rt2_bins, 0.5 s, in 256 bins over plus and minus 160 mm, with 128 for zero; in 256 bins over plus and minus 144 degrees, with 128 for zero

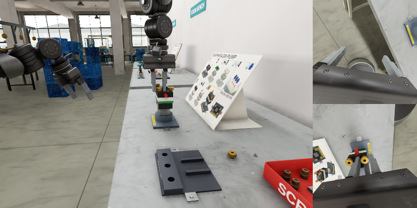R 552 -142 153, 0 0 -100, -68 74 0, 26. L 426 158 111, 40 -12 -91, -3 -99 11, 110. Base. Camera -7 -512 298, 79 54 -29, 56 -83 -2

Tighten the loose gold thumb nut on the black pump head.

0 128 128 127 128 128 139 254 128 128 128 128 128 128 0 128 128 128
